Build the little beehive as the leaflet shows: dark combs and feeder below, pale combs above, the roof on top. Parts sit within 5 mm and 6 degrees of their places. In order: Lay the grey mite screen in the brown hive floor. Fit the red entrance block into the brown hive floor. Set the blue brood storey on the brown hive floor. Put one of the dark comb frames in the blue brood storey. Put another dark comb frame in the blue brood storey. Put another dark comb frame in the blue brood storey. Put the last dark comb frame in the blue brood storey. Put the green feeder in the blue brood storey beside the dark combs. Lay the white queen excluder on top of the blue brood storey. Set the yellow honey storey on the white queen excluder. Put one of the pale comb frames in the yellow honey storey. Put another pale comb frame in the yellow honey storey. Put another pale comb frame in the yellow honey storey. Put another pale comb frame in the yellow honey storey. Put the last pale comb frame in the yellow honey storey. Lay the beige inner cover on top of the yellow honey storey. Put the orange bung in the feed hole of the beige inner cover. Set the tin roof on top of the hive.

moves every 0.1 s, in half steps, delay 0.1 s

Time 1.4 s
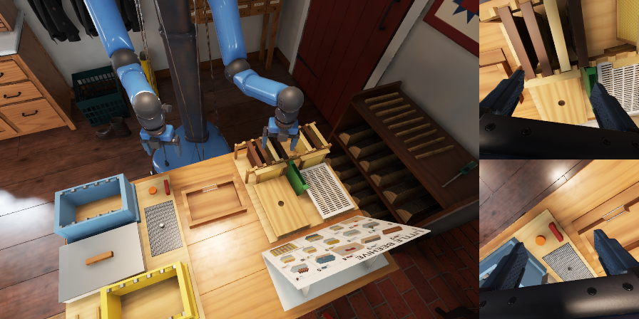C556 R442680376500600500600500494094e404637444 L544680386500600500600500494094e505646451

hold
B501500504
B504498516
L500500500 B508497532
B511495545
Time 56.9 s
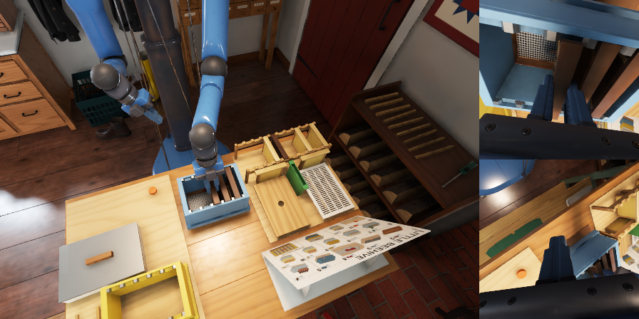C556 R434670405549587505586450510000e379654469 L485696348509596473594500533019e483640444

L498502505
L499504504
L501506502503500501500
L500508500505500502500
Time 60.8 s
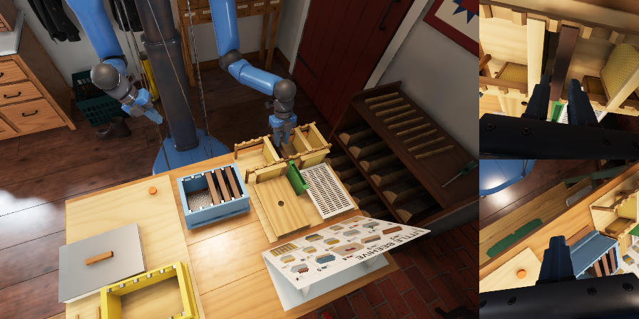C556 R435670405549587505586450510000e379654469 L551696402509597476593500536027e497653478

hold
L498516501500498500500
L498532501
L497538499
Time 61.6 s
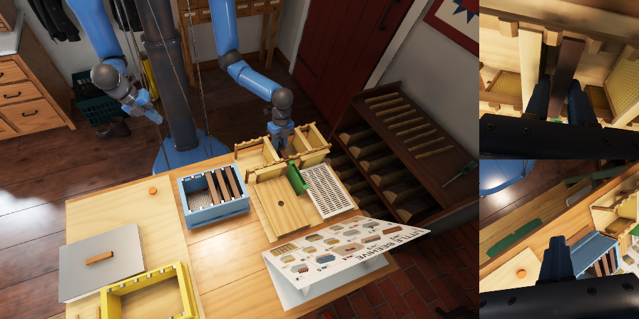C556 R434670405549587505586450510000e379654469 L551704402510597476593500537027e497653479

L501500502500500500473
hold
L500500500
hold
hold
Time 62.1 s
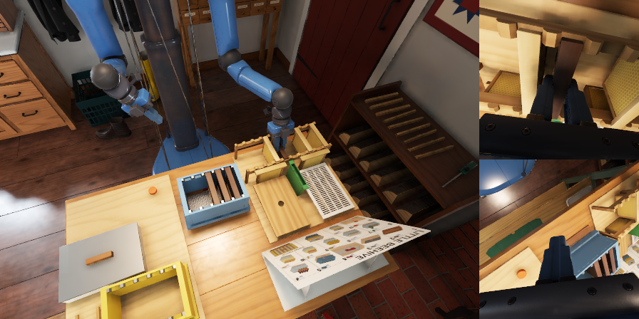C556 R434670405549587505586450510000e379654469 L551704402510597476593500537020e497653479

hold
L500496500
L500476500
L500450500
L500424500
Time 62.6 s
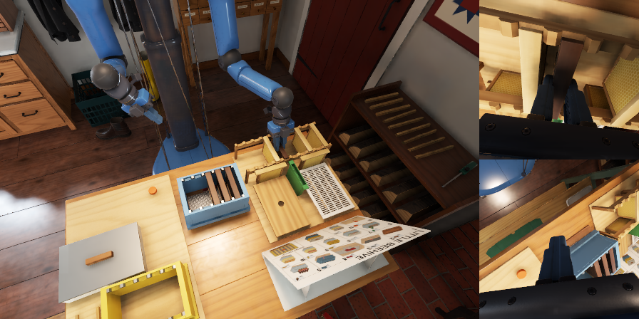C556 R434670405549587505586450510000e379654469 L551702402510597476593500537019e497653479

L500406500
L497402499
L492410494
L474438480
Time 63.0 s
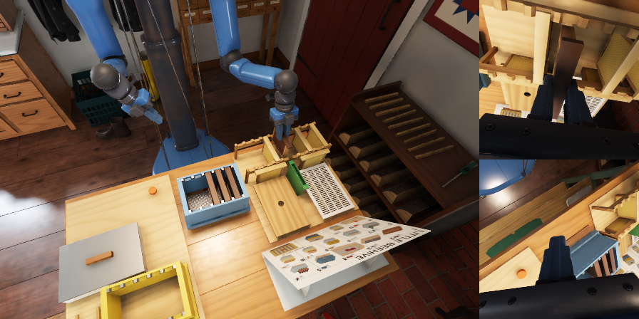C556 R434670405549587505586450510000e379654469 L551683402510596476593500537019e499652476

L453466464
L434480447
L423486438500502500500
L416490436
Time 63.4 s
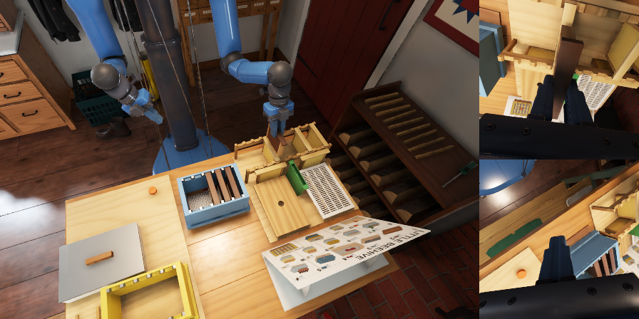C556 R435670405549587505586450510000e379654469 L541674394510597476593500537019e499651471

L416490436
L418488436
L418490438500502500500
L416490436
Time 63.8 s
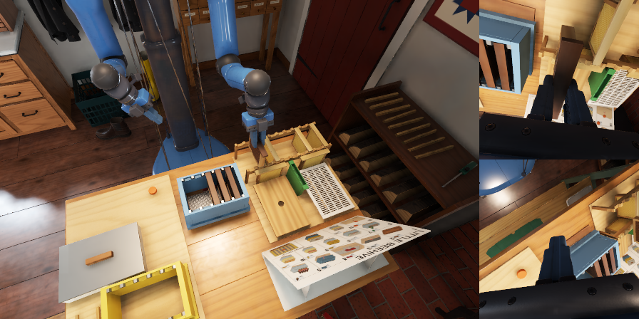C556 R434670405549587505586450510000e379654469 L525672382510597476593499536019e495649463

L416488436
L418488436499502503500
L418490436
L418490436
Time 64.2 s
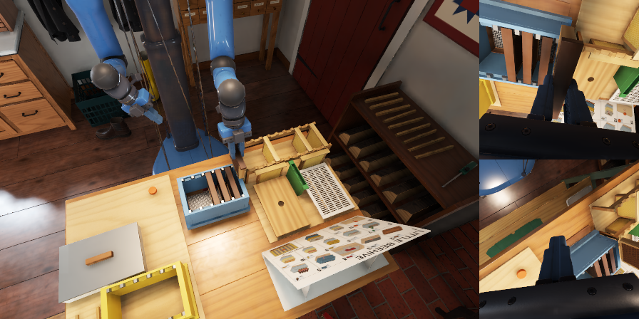C556 R434670405549587505586450510000e379654469 L504669366509597476594499535019e490645452

L418490438500502500500
L418492438
L422498443498502501500
L442510457
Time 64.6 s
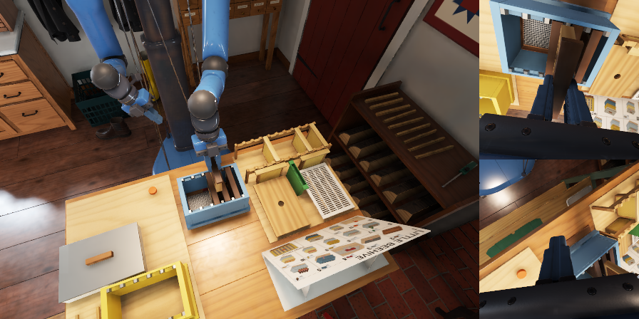C556 R434670405549587505586450510000e379654469 L488668354509597477594499534019e483638441

L465518472
L485514488
L497504499
hold
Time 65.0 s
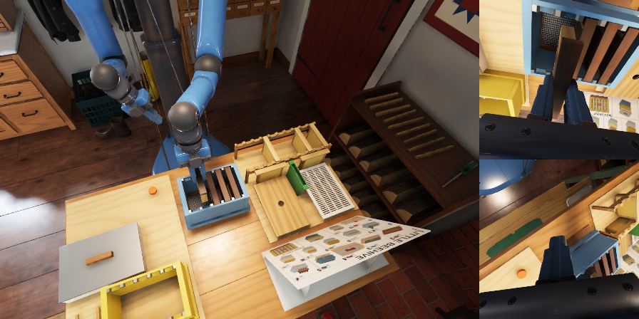C556 R434670405549587505586450510000e379654469 L476671345509597476594500534019e479634436

hold
hold
hold
L500524500
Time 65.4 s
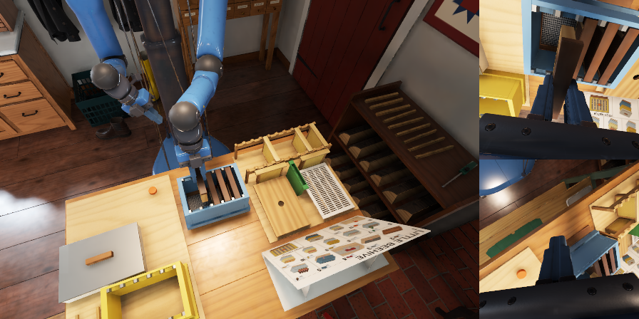C556 R434670405549587505586450510000e379654469 L476671345509597476594500534019e479635436

L502552499497500499500
L502576499495500498500
L500590500496500499500
L499580498496500499500
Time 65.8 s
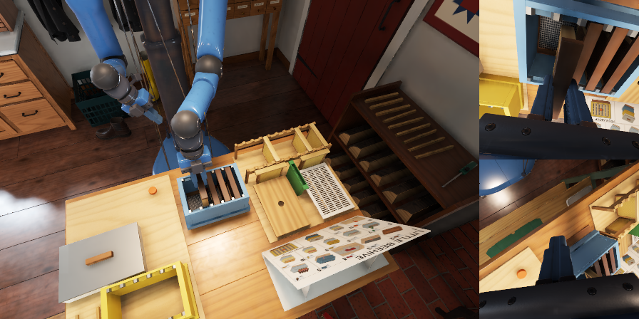C556 R434670405549587505586450510000e379654469 L476681345510596475594499534019e479636438

L500558500
L500534500
L500514500
L499504503
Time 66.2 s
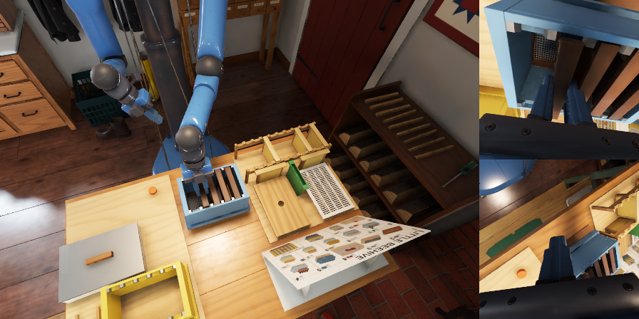C556 R434670405549587505586450510000e379654469 L476695345510596473594500534019e480638440

L498502505
L498504505
L499506503503500501500
L500508500505500502500
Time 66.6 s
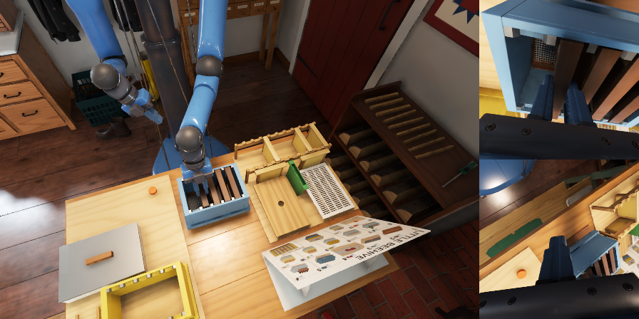C556 R434670405549587505586450510000e379654469 L476696345510596473594500534019e479638441

L501508497
hold
hold
hold
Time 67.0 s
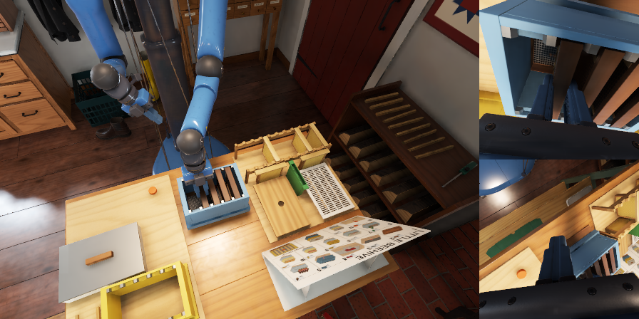C556 R434670405549587505586450510000e379654469 L476698345509596475594500534019e480637439

L501500502500500500510
L501500502500500500508
hold
hold
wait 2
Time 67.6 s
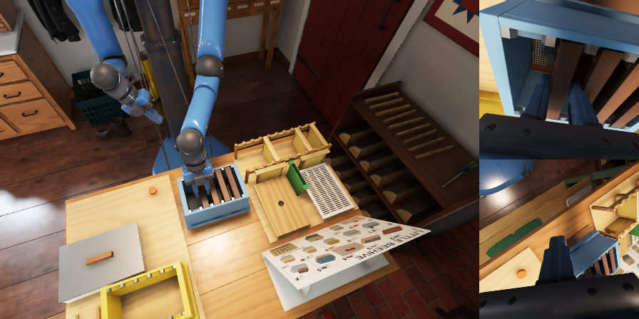C556 R434670405549587505586450510000e379654469 L476698345509596475594500534029e480637439

L500488500
L498466501
L503452501
L512454504
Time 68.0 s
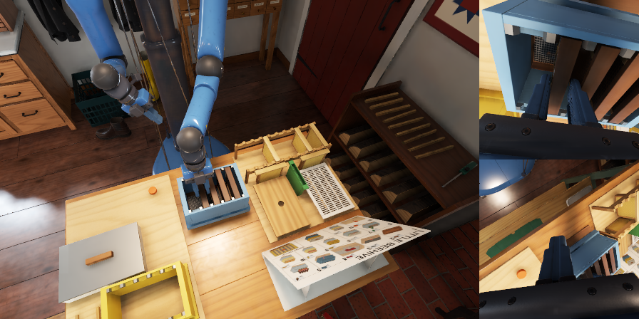C556 R434670405549587505586450510000e379654469 L476694345509596475594500534027e480637440

L535464509
L565478517
L587490524502500499509
L597500527
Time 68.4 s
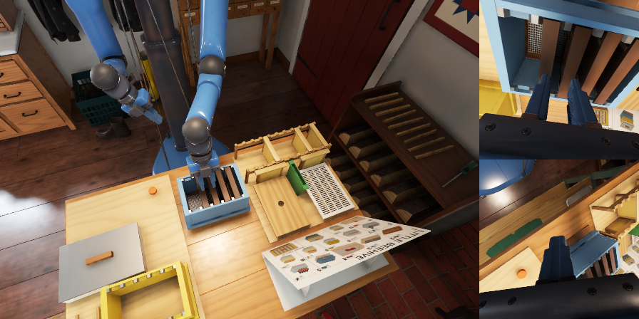C556 R434670405550587505586450510000e379654469 L484686347509596475594500534027e483639441

L601502528500498500500
L602504530
L599504528
L599504528
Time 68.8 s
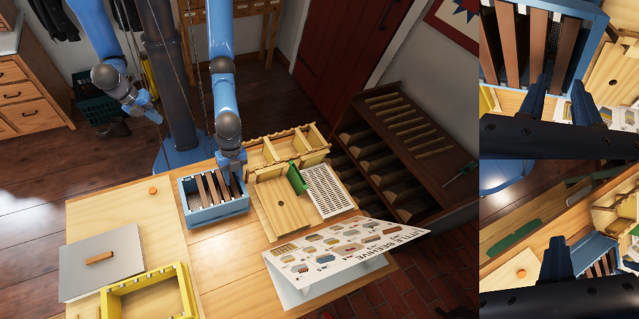C556 R435670405549587505586450510000e379654469 L507687353509596475594500534036e491642446

L601502528502498499500
L601502528
L601504528
L601504528
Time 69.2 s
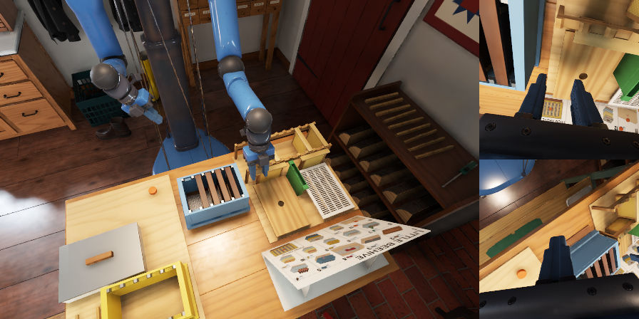C556 R434670405550587505586450510000e379654469 L529687359509597476594500535036e500642449

L601502528499498498500
L599504528
L597512527500498500500
L592528525
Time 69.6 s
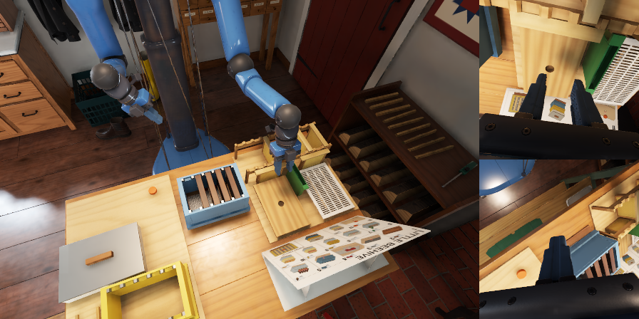C556 R434670405550587505586450510000e379654469 L552689366509597476593500536036e509640450

L571538521
L541542513
L517534505
hold
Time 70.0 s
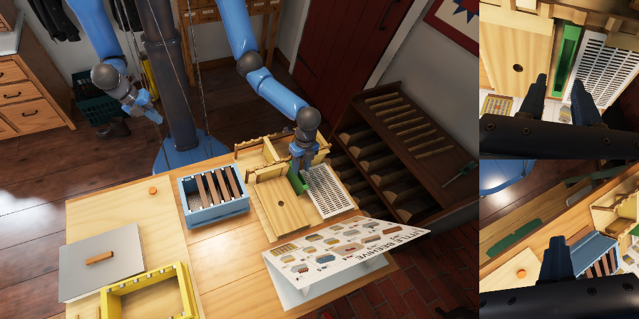C556 R435670405549587505586450510000e379654469 L567697370509597476593500536036e516638449

hold
hold
hold
L498518501
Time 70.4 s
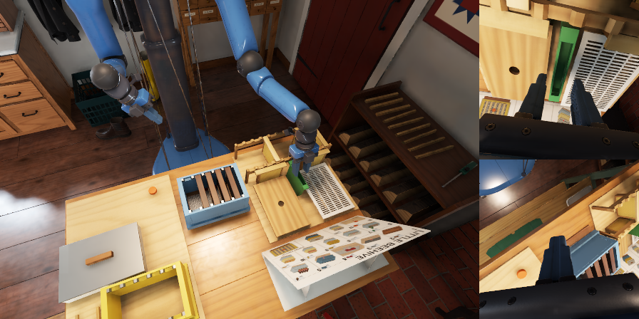C556 R434670405549587505586450510000e379654469 L568698370509597476593500536036e516637449

L498536501500498500500
L498540501
L500534500
L498522501
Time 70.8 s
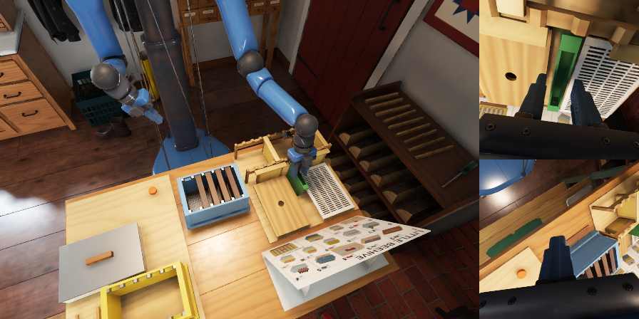C556 R435670405549587505586450510000e379654469 L568704370509597476593500537036e517637449

hold
hold
L500498500500500500464
hold
hold
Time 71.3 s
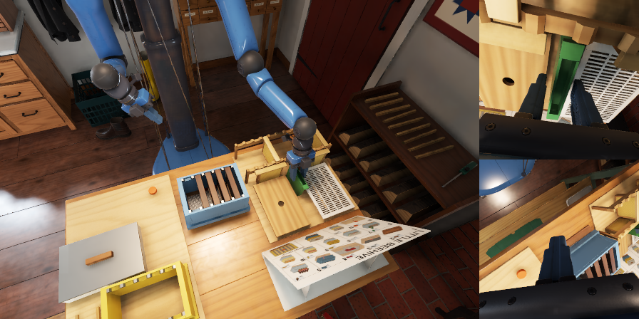C556 R434670405549587505586450510000e379654469 L567707370510597476593500537036e517637449

hold
hold
hold
L500496500
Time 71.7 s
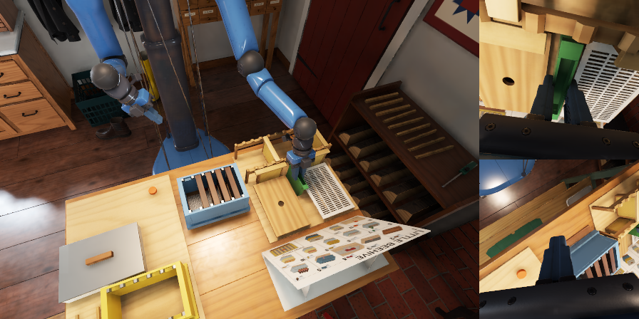C556 R434670405549587505586450510000e379654469 L567707370510597476593500537020e517637449

L500474500
L500448500
L500420500
L499400503
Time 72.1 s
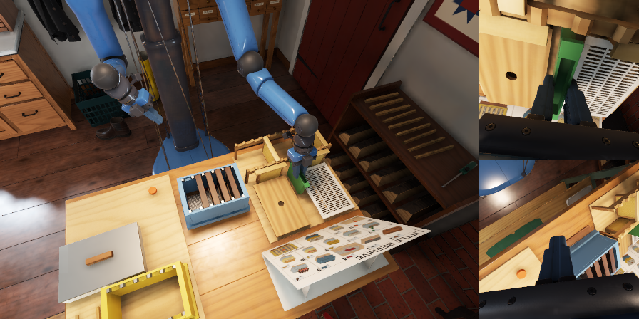C556 R435670405549587505586450510000e379654469 L568703370510597476593500537019e516638449

L500390500
L497390499
L485394495
L469402490
